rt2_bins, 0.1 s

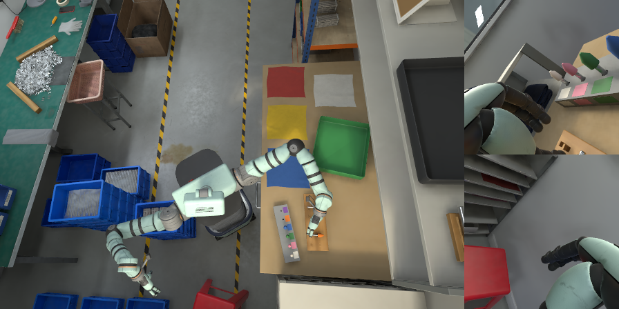R 378 -424 197, 0 0 -100, 100 0 0, 81, tips 13 -10 103, 18 89 104, 3 90 105. L 536 377 87, 28 -19 -94, -53 78 -32, 33, tips 13 -17 104, 18 -62 106, 4 -62 106. Base. Camera 565 115 1592, -38 7 -92, 47 87 -13

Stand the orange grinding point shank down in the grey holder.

0 128 128 128 128 128 128 0 128 128 128 128 128 128 128 128 128 132 131 127 127 138 136 151 128 128 128 128 128 128 128 128 128 128 128 128
